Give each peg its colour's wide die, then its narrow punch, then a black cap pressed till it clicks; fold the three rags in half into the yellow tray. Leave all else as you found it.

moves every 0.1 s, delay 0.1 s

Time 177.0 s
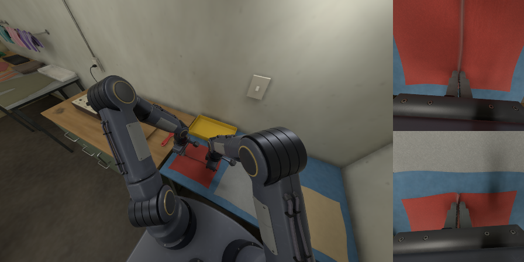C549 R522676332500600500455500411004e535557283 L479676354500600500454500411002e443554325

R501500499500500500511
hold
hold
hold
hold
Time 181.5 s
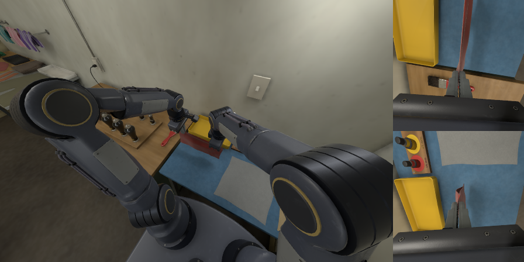C549 R525634341509598519455521413002e537542262 L482633363510598518455520413002e440539294

hold
hold
hold
hold
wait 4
R502498504502500499500 L502499503502500500500
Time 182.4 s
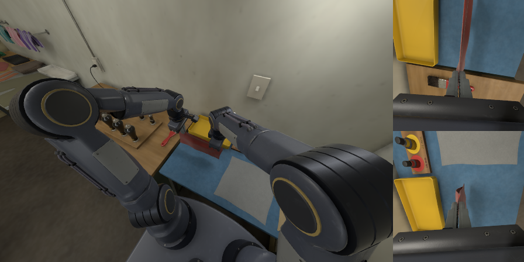C549 R525634341509598519455521413002e537542262 L482633363510598518455520413002e440539294

R505497508 L504499508503500499500
R506497511503500498500 L506498511503500499500
R506497512503500498500 L507497512503500499500
R506497513503500498500 L507497513504500498500
R507497514503500498500 L507498514504500498500
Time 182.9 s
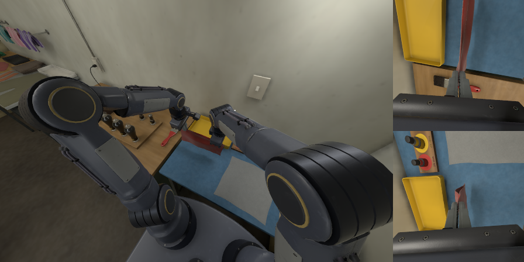C549 R527633346511597523456525414002e537543263 L484633368511597522455525414002e440539296

R507498514504500498500 L507498515504500498500
R507498515504500498500 L508498515504500498500
R508497516504500498500 L508498515504500498500
R508497516504500498500 L508498516504500498500
R509498516504500498500 L509498516504500498500
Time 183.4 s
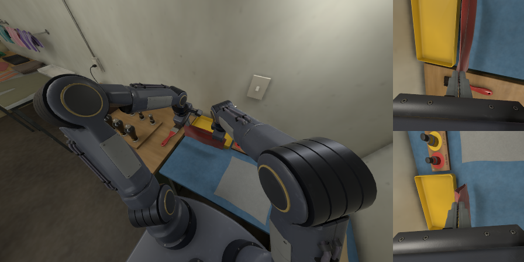C549 R531632355515595529457533416002e535545268 L488632378515595529456533416002e440541303

R509498517504500498500 L509498517505500498500
R509497518505500498500 L509498517505500498500
R509498518505500498500 L510498518504500498500
R510499517505500498500 L510498518504500498500
R511498518505501498500 L510498519505499498500
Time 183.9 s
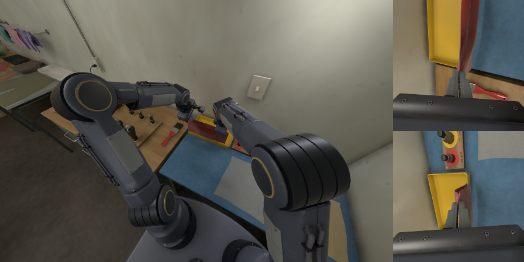C549 R536632364518592535458539418002e535548271 L493632386518592535458539418002e441543307

R511498519504500498500 L510499518505500498500
R510498519504500497500 L511498519505500498500
R511499519504500498500 L511499519504500498500
R511500519504500498500 L511499519503500498500
R512500519504500498500 L511499519503500498500
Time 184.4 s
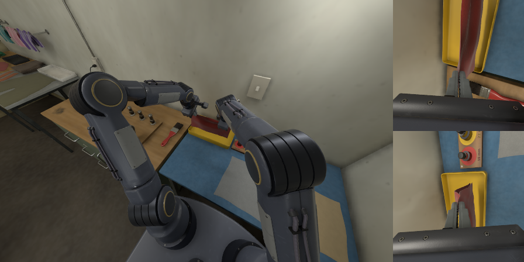C549 R541632375521588541459547421002e534551276 L498632397521588542459547421002e443546314

R512500520503500498500 L512500520504500499500
R511500520503500499500 L511500520504500499500
R511501519504500499500 L511501520504500498500
R511501518504500498500 L511501519504500498500e503511516
R511501518504500498500 L511501518504500498500
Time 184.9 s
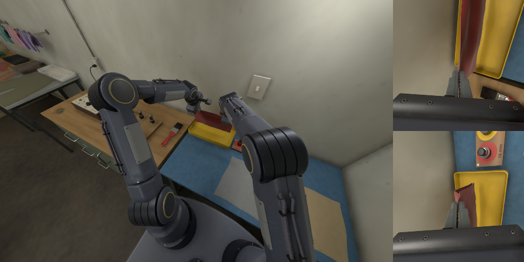C549 R546632386524585546461552424002e536557283 L503633408524585547461552424002e446551322

R511502519504500498500 L510501518504500498500
R511503518503500498500 L511502518503500498500
R510503517503500499500 L510503517503500499500
R510505516 L509505516
R509509515 L509508516
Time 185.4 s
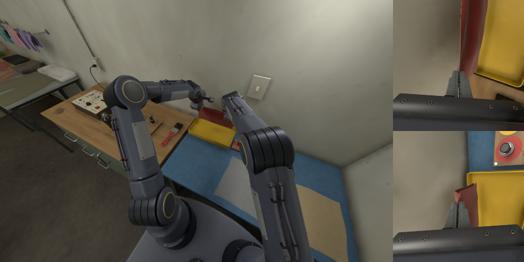C549 R552635397526582551462557427002e538565291 L509635419526582551462557427002e450557331

R509512515501500499500 L509512515
R507514512 L507514511
R505515506 L504515506
R502516500 L501516501
R500517496 L499517497
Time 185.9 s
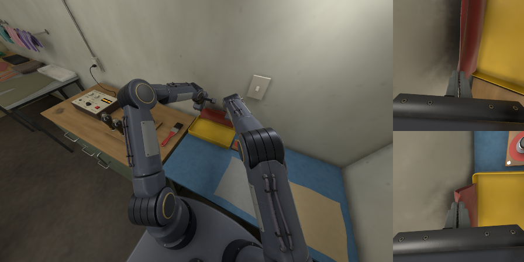C549 R555643402527582551462558428002e539572296 L512643424526582551462557427002e453563337

R498517494500500500500 L498517494
R497516493499500501500 L497516493
R497515492498500501500 L497514492499500501500
R496513491498500501500 L496513490497500501500
R495512489497500501500 L495512489497500501500
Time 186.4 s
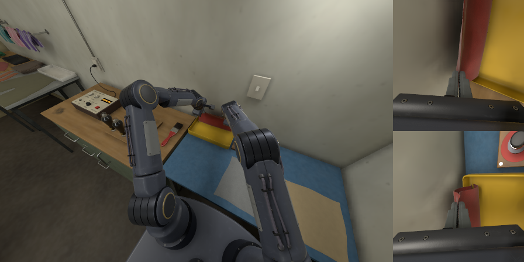C549 R554651400526583550462556426002e538573297 L510651422525583550462556427002e454563338

R495511488497500502500 L495511489497500501500
R495510487498500502500e503498499 L495509488498500502500
R495508488498500501500 L495508487498500502500
R495507488498500501500 L494507487498500501500
R494506488498500501500 L494506489498500501500
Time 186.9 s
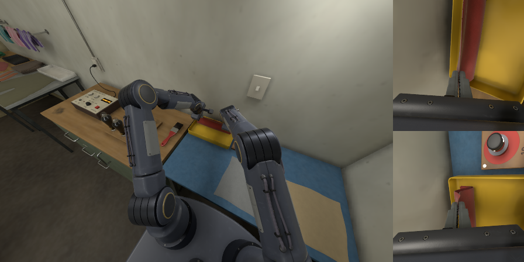C549 R551656394524586546461551424002e537572296 L507657416523586546460551424002e453563337

L496503493
R499500496
L501499498
hold
hold
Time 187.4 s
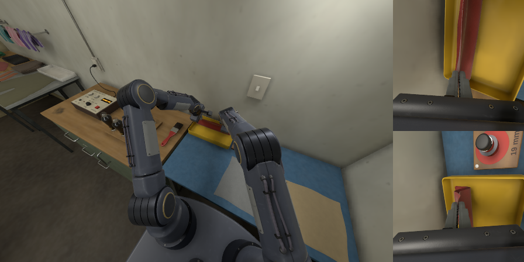C549 R550657392523586545460550423002e537571295 L506658414523586545460550423002e453563337

hold
R499502496500500501500 L499501496
R498504493499500501500 L498504494499500500500
R497506491 L497505492
R496507491499500501500 L497506490499499501500
R496508490499500501500 L497507489499499501500
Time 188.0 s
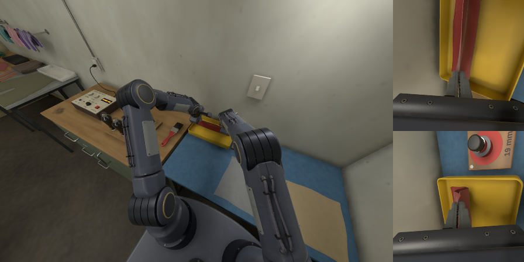C549 R548660389522587543460549423002e536571295 L505660411522587544460549423002e453562336

R496508489498500501500 L497508489498500501500
R495509489 L496509489498500501500
R495510488498500501500 L495510489498500501500
R495510488498500501500 L495510489498500501500
R496510489498500502500 L495510488498500501500
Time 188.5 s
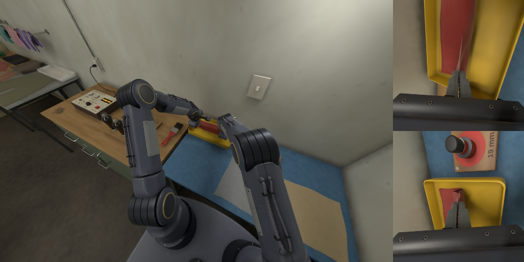C549 R546665384521589541459546421002e535570294 L503665407521589541460546421002e453562336

R495510489498500502500 L495509489498500501500
R496510489497500501500 L496509489497500501500
R495509490497500501500 L496509490497500502500
R496508491497500502500 L496509491498500502500
R497507492 L497507492498500501500
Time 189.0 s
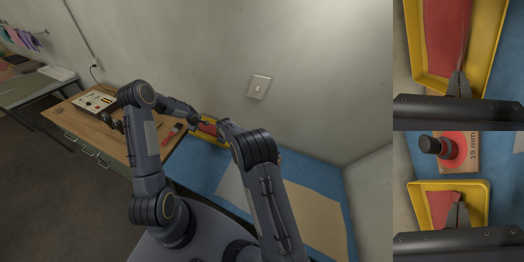C549 R543670380519591537458541419002e534571294 L501670402519591537458541419002e453562337

R498507493499500501500 L497506493498500501500
R498504495 L499503495
L500501497
hold
hold
hold
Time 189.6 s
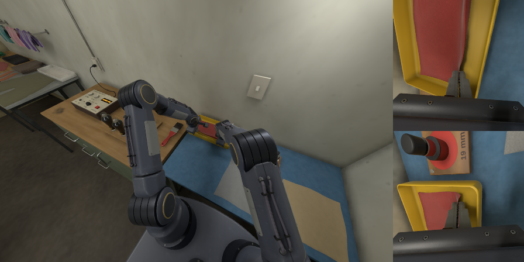C549 R543673378518592535458539418002e534571294 L500673400518592535458539418002e453563337

hold
hold
hold
R501499499500500500514 L501499499500500500514
hold
L500499499
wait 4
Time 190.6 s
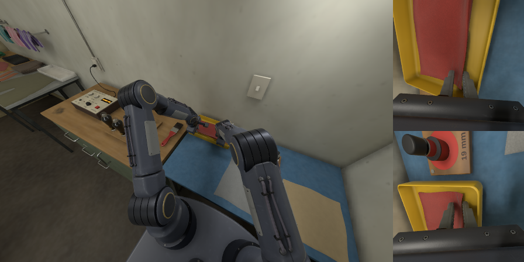C549 R543673378518592535458539418016e534571294 L500673400518592535458539418016e453563337

hold
R499491496499500501500 L499490497
R498482493498500501500 L497481494499500501500
R497475491498500501500 L496475491498500501500
R497473490497500501500 L497473490497501502500
R499472489496500502500 L499473489496501502500
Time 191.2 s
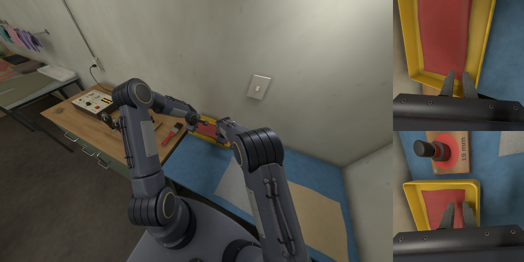C549 R542667376517593533457537418016e535567292 L499667398517593534458538418016e450560334

R500472488495500502524 L500473488495500502524
R501478484495500503500 L502477484495500502500
R502483480495500503500 L503483480495500503500
R506488474495500502500 L506488475496500503500
R509489469496500502500 L509490469496500503500
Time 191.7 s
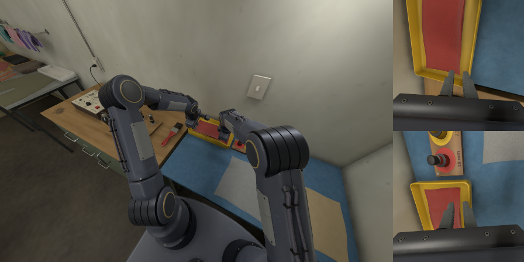C549 R542655369513596525456528415016e540559286 L499655391513596526456529415017e448554327

R512491464496501503500 L512491465495501502500
R515492460495501503500 L514491461495501502500
R517494458494501503500 L517493459495501503500
R517495458495501502500 L519495459495501503500
R518496460495501502500e520484480 L519497460495501503500
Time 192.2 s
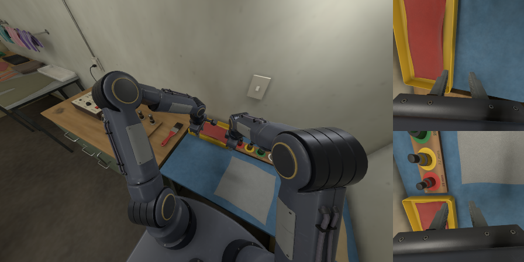C549 R548650350508598517454519413040e547548276 L505650373509598518454520414040e450549321

R519498462495500502500 L519499462495500502500
R521500463496501502500 L521500464496500502500
R521502463497501502500 L522502465497501502500
R521503464497501502500 L522503466497501502500
R523504464497501501500 L524504466497501501500
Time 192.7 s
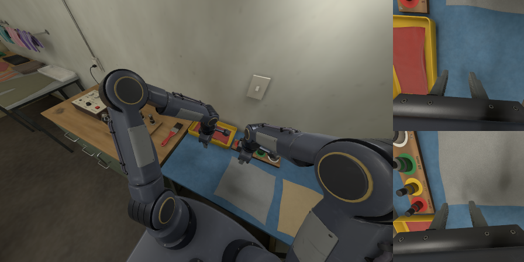C549 R558650331505599510452511413040e557541265 L515651354505599510452511413040e456546320

R522505466497501501500 L524505467497501501500
R522506467497501501500 L523505469498501501500
R523507468497501501500 L523507470498501501500e519506509
R522507470498501501500 L522508471497501501500e521507509
R520507473498501502500 L520508474497501501500e522507507
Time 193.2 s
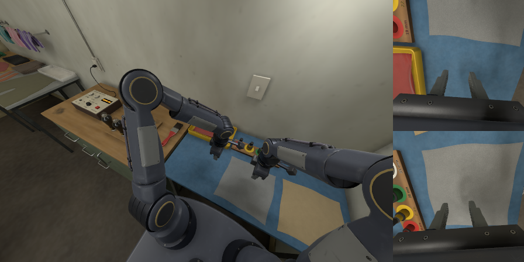C549 R571654312503600504450505413040e566538256 L529654337503600505450506413040e467548323

R519508475498501502500 L520508477498501501500
R516509479498501501500 L518509480498501501500
R515511482498501500500 L516511482
R514515484498500500500 L514514485499500500500
R513518485 L513518487499501500500
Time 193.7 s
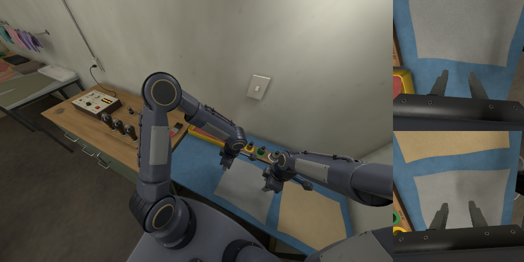C549 R580658302500600502449502414040e571538253 L538659327501600502449502414040e477551325

R511519488499500500500 L511520489499501501500
R509518490 L509518490
R505511494 L505511494
hold
hold
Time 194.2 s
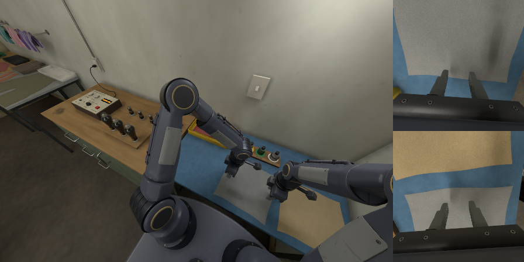C549 R585667296500600500449500414040e575541258 L543668321499600500448500414040e487555327

hold
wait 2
R499500500
hold
L499500500
R499499500
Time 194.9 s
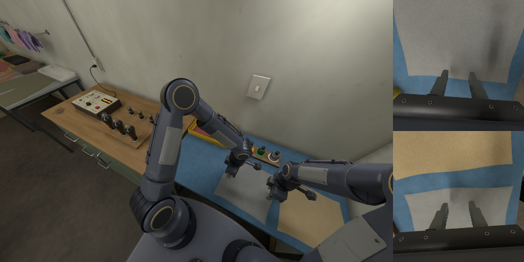C549 R585667297500600500449500414040e575541259 L543668322500600501448500414040e487555328

hold
hold
R499505499 L499504499
R499510499 L499509499
R500512499500501501500 L499512499499500500500
R500512499 L500512499
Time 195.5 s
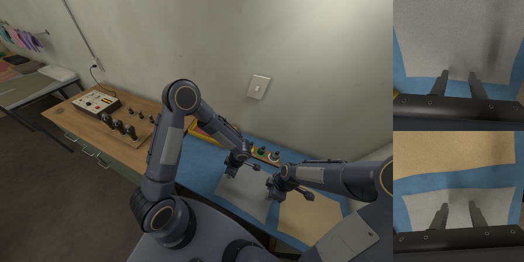C549 R585670297500600500449500414040e575542261 L543670322500600500449500414040e488556328

R499512499501500500500 L500512499
R499511499 L499511499500500499500
R499507499 L499506499
hold
hold
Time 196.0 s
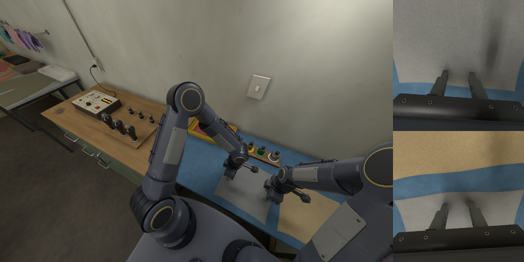C549 R585676297500600500449500414040e576545266 L543675322500600499449500414040e490559330

L499500499
hold
R500500500 L499501499
R500501500 L500501499
R499502499 L500502499
R499502499 L500502500
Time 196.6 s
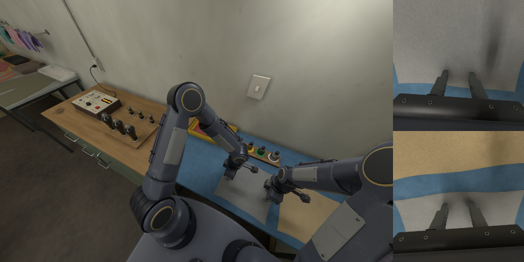C549 R585676297500600500448500414040e576545267 L543676322500600500449500414040e491559330

L499503499
hold
L499502499
R499502499500500500490 L499502499500500500490
R499502499500500500490 L499502499500500500490
R499502499500500500490 L499502499500500500490
R499501499
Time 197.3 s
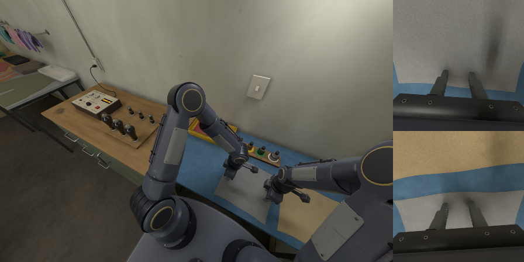C549 R585676297500600500448500414040e576545267 L543676322500600500449500414040e491559330

L499502500500500500490
R499502499500500501490 L499502500500500500490
R499502499500500500490 L499502499500500500490
R499501499500500500490 L499502499500500500490
R499501499500500500490 L499502499500500500492
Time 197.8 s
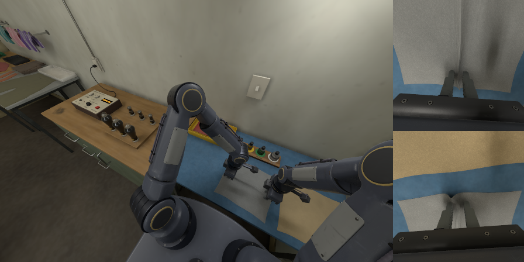C549 R585676297500600500449500414021e576545267 L543676322500600500449500414013e491559330

R500502499500500500490 L499501499500500500494
hold
L499502499499500500495
R499501499500500500494
R499501499500500501494
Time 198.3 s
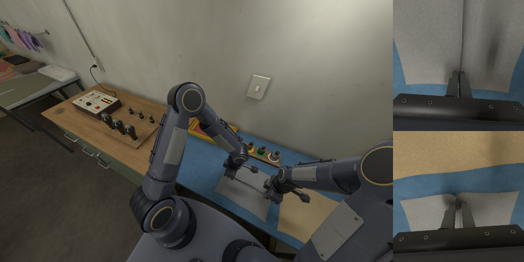C549 R585676297500600500449500414003e576545267 L543676322500600499449500414002e491559330

hold
R500502499
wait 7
R499501499
hold
R500502499 L499503499
L499502499
L499502499500500500500
hold
hold
hold
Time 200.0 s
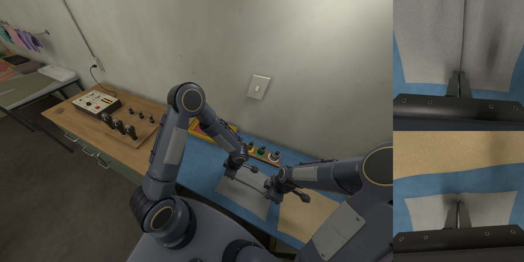C549 R585676297499600500449500414003e577545267 L543676322500600500449500414002e491559330

hold
hold
hold
hold
hold
hold
hold
hold
hold
L499503499
hold
L499502499
hold
hold
hold
hold
hold
hold
hold
hold
hold
hold
hold
R500500499
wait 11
R500499499500500500509
hold
hold
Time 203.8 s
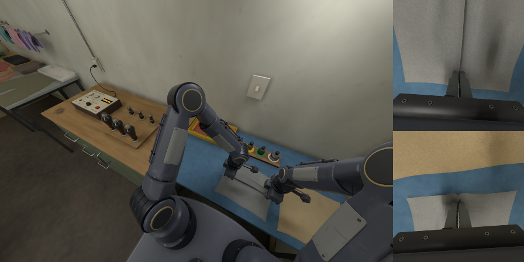C549 R585676297499600500449500414003e577545266 L543676322500600500449500414002e491559330

R499500500
R499500500500500500494
R499500500500500500494
R499500500500500500494
hold
R500500499500500500495
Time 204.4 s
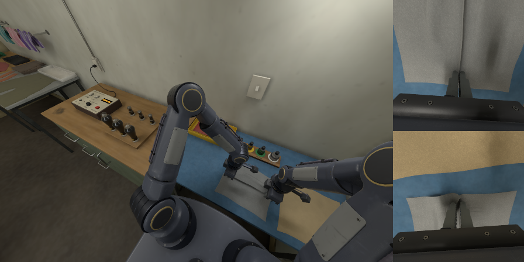C549 R585676297499600500449499414003e577545267 L543676322500600500449500414002e491559330

hold
hold
hold
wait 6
R499495499500500499500 L499496499
R499490499 L499489499
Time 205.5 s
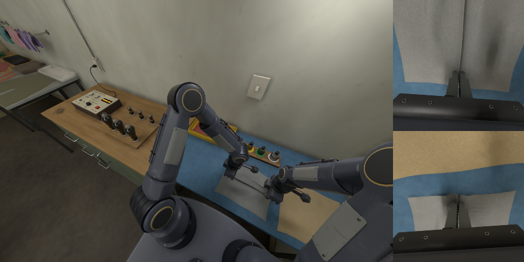C549 R585676297499600500449499414002e577545266 L543676322500600500449500414002e491559330

R499485499500500499500 L499482499
R499482498500500499500 L499479499
R499479499501500498500 L500477499501500500500
R498477500 L499476500
R498475500 L499474500501500500500
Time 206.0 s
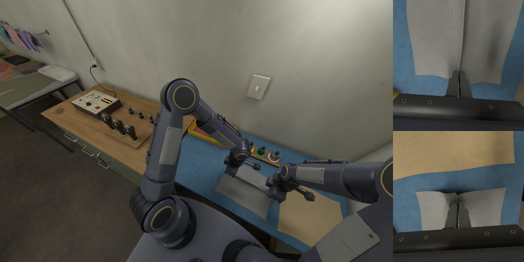C549 R585668297501600500449501414002e574541259 L543667321500600500449500414002e486555327

R498473501501500499500 L498473501501500500500
R497472501 L497472501502500499500
R496471502501500499500 L497472501
R496473502501500499500 L496473502
R496475503502499499500 L496475503501500499500
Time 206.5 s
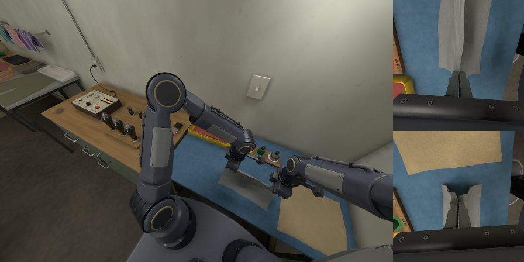C549 R583653298502600502449503414002e571535244 L542652322501600502449503414002e476548322

R494477505503499499500 L494477505503499499500
R492479507503499498500 L491479506504499498500
R489481510503500498500 L489481508504500498500
R487482512504500498500 L487482511504500498500
R486484514504499498500 L485484513504499498500
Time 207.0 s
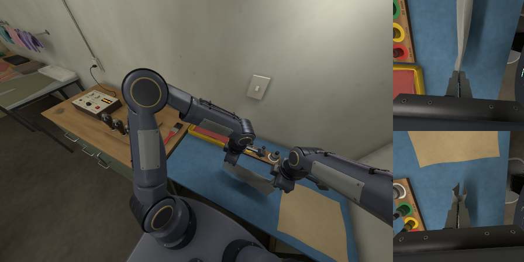C549 R580642301505600507450508414002e571534237 L539642325504600507450508414002e469544317

R485485515504499498500 L484485514503499498500
R484487515503499498500 L483487514503499498500
R484489515503499498500 L484488514503499498500
R485490515503500498500 L484490514503499499500
R487492512503500498500 L486492512503500499500
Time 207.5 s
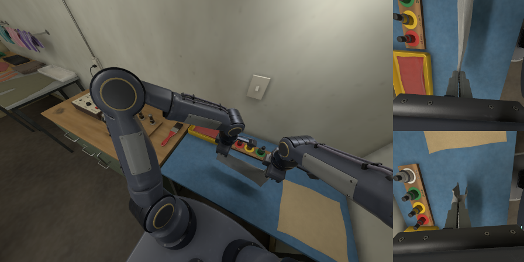C549 R572635310508599513451516414002e567534237 L530634334508599513451515414002e457540309

R492496507 L492496507
L497498501
hold
R500499499
hold
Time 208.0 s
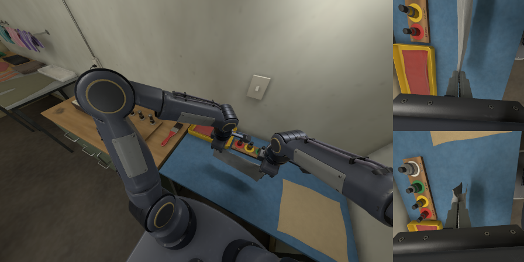C549 R569633313510598515452518414002e566533237 L527632336508599515451517414002e455540308

hold
L500500499
hold
hold
hold
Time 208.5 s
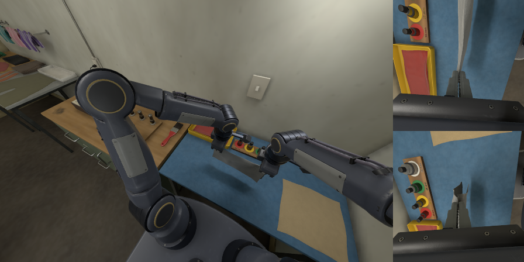C549 R569633313510598515452518414002e566533237 L527632336508599515451517414002e455540308

hold
hold
hold
hold
hold
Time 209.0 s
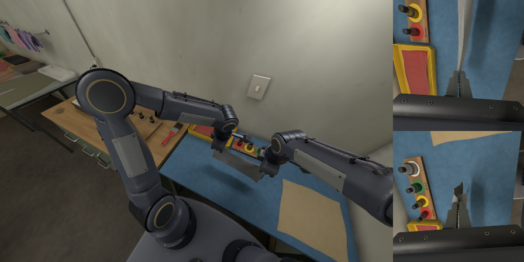C549 R569633313510598515452518414002e566533237 L527632336508599515451517414002e455540308

hold
R499499500 L499500499
R495499503501500500500 L494499502501500499500
R489499506 L489499506
R486498509502500499500 L486498509502499499500
R486498511 L485498510
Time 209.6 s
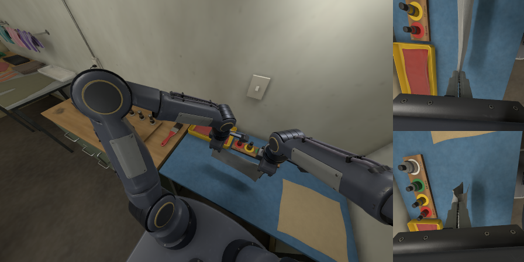C549 R566633314510598516452519414002e564533239 L524632338509598516452518414002e452540306

R486498511502499499500 L485498510502500499500
R486498511502499499500 L485499512502500499500
R486497512502500499500 L486499512502499499500
R486498514502500500500 L485498513502499499500
R486498515502499500500 L486498514502500499500
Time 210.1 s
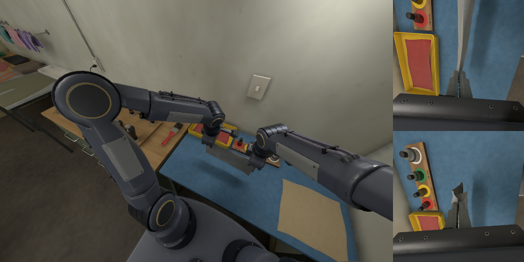C549 R559632321511598519453522415002e559534244 L517632344511598519453522414002e448539302

R486498515503499499500 L486498515502500499500
R487498515503500499500 L486498515503499499500
R487498516503500499500 L486498516503499499500
R487498517 L487499516502500499500
R487498518502499499500 L487498518502500499500
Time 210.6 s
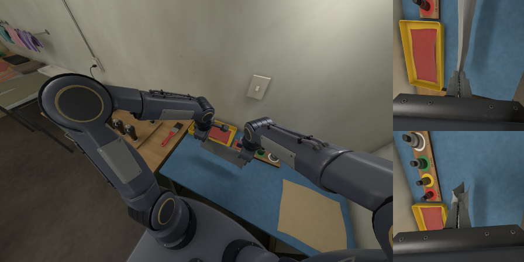C549 R553631329512597523454526415002e555535249 L510631352512597523454526415002e445539300

R489498518503500499500 L488498518503499499500
R490498518503500499500 L489498517503499499500
R490498518503499499500 L489499518503500499500
R491499519503499498500 L490499519503500498500
R492499519503500498500 L491499518503499498500
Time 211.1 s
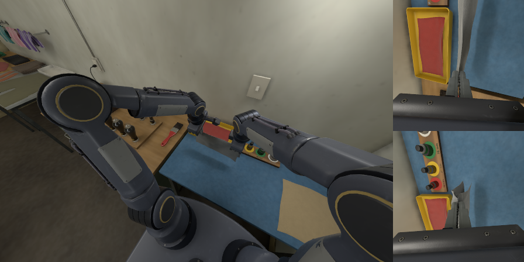C549 R546631339514595527455530416002e549537255 L504631362514595527455530416002e444539299

R492499520503500499500 L492498519503499498500
R493499521504499499500 L493499520503500499500
R494499523504499498500 L494499522504500499500
R495499524504500498500 L495499523504499498500
R497499525504500498500 L495499525504499498500
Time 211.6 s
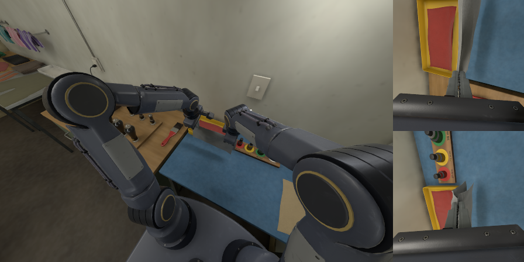C549 R542631352517593532457536418002e543542264 L499631374517593532457536418002e444540303

R498499527504500498500 L497499526504500498500
R500499528504499498500 L499499527504500498500
R501499527504499498500 L501499527505500498500
R502499526505500498500 L502499525504499498500
R505499525505500498500 L504499524504499498500
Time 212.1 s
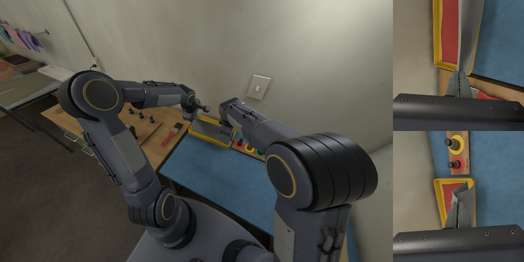C549 R541631365519591538458542420002e540546271 L498631387520591538458542420002e445542308

R507499524504500498500 L506499524504500498500
R508499524504500498500 L508499524504500498500
R509500523504500498500 L509499523504500498500
R510500523504500498500 L510500523504500498500
R511501523504500498500 L511501523504500498500
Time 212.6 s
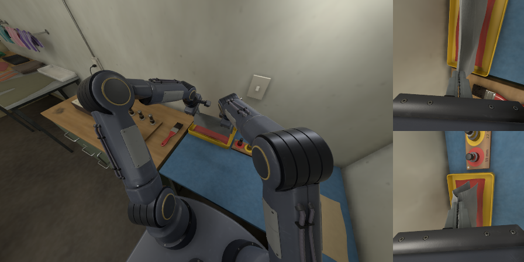C549 R545631380523587544460550423002e538554281 L502631402523587544460549423002e448547318

R511502523504500499500 L511501523504500498500
R511502523504500499500 L510501523504500498500
R510502521504500498500 L510502522504500499500
R510503520503500498500 L510503520504500499500
R510505519503500498500 L511505519503500499500
